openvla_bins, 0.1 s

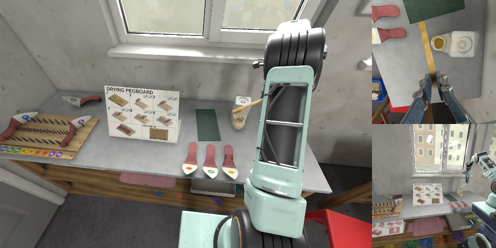R 395 -136 760, 9 66 75, -3 -75 66, 13. Base. Head 6 49. Camera 757, 0 -66 -75

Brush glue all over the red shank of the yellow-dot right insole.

128 128 128 128 128 128 16 128 128 128 128 128
